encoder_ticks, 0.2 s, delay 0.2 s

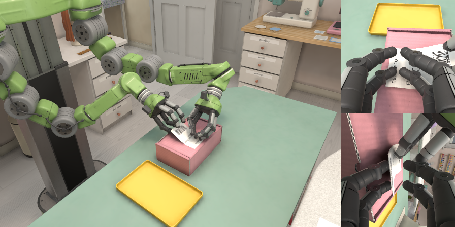R joints -49 10 25 89 -19 -89 67, 590 126 918, 91 0 -42, 42 0 91, 18, tips 18 -19 147, 18 15 147, -18 14 147, -18 -18 146. L joints 13 40 36 27 100 -129 48, 672 131 908, 8 -79 -61, -100 -6 -6, 4, tips 18 10 146, 18 -10 146, -18 -10 147, -18 10 146. Torso joints 581. Base. Camera 1064 -513 1517, -51 65 -57, 80 60 -3
1492,2160,2331,3060,1831,1038,2805,18,18,-19,147,18,15,147,-18,14,147,-18,-18,146,2194,2502,2453,2355,3187,578,2597,4,18,10,146,18,-10,146,-18,-10,147,-18,10,146,581,0,0,2048

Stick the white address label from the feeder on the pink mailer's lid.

1502,2181,2348,3046,1886,988,2795,0,18,-10,144,18,2,142,-18,2,142,-18,-5,142,2194,2503,2442,2355,3180,584,2588,4,18,11,146,18,-10,146,-18,-11,147,-18,11,148,581,0,0,2048
